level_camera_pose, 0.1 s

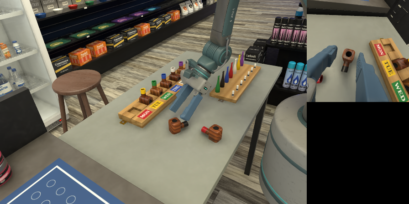R 40 482 678, -64 71 -30, -43 0 90, 55. Base. Camera 559, -4 55 84, 100 8 0
R510621419436571470457500590055 B500500500

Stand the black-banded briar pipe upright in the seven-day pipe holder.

hold
